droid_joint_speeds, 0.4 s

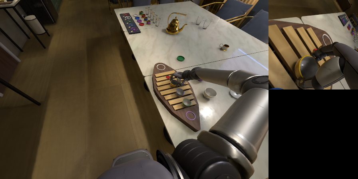R joints 126 66 13 81 -33 -18 -43, 509 -422 81, 0 0 -100, 98 21 0, 47, tips 14 6 104, 19 66 105, 4 66 105, -8 34 55. Torso joints 763. Base. Head -15 55. Camera 120 -21 675, 55 -15 -82, -26 -97 0

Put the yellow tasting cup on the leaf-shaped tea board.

[0.00, 0.00, 0.00, 0.00, 0.00, 0.00, 0.00, 0.32, 0.000, -0.023, -0.001, 0.000, 0.017, 0.001, 0.001, 0.020, 0.002, 0.000, 0.000, 0.000, 0.000, 0.000, 0.000, 0.000, 0.00, 0.00]
